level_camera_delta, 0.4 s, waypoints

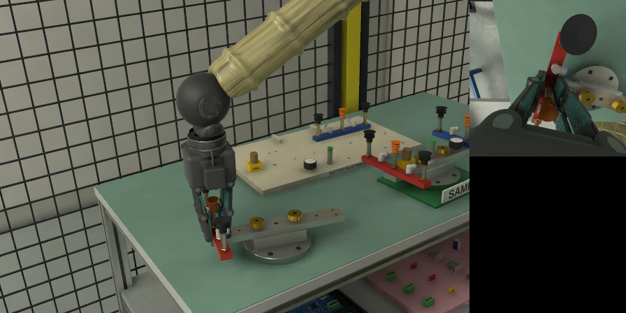R -69 501 834, 0 100 0, 97 0 24, 19. Base. Camera 570, -3 41 91, 100 7 0

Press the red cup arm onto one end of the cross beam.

R501505500500500500481 B500500500
